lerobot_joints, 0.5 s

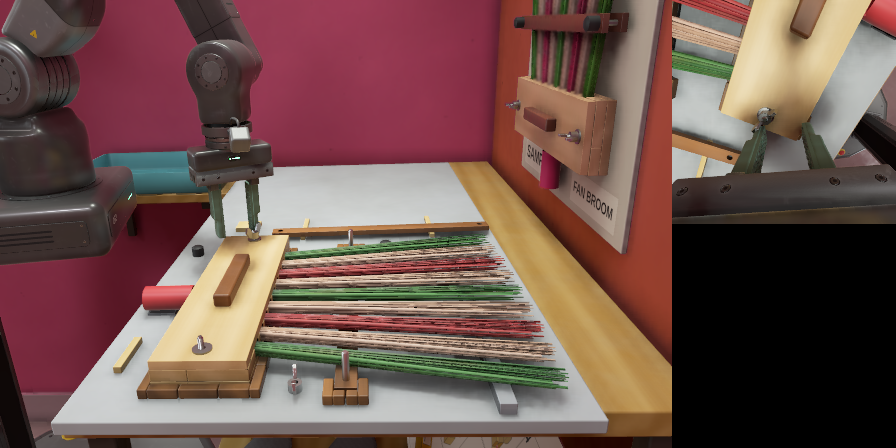R joints 19 42 114 -1 24 54, 369 -178 71, 0 0 -100, -96 -30 0, 39. Torso joints 508. Base. Camera 406 -969 349, 13 93 -34, 99 -15 -4
{"j1.pos": 19.2, "j2.pos": 41.6, "j3.pos": 114.2, "j4.pos": -0.6, "j5.pos": 24.3, "j6.pos": 54.1, "grip.pos": 36, "t1.pos": 508.0, "forward.pos": 0.0, "left.pos": 0.0, "turn_left.pos": 0.0}

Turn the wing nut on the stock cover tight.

{"j1.pos": 25.4, "j2.pos": 42.8, "j3.pos": 110.0, "j4.pos": -0.1, "j5.pos": 27.1, "j6.pos": 47.3, "grip.pos": 36, "t1.pos": 508.0, "forward.pos": 0.0, "left.pos": 0.0, "turn_left.pos": 0.0}
